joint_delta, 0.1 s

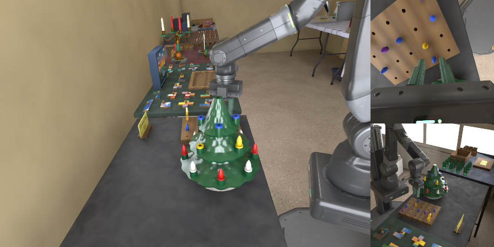R joints -3 23 93 0 64 95, 487 -39 107, -1 1 -100, -100 4 1, 28. Torso joints 301. Base. Camera 300 649 478, 40 -77 -50, -90 -42 -9

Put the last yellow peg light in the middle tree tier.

R513537495495466546500 B500500500
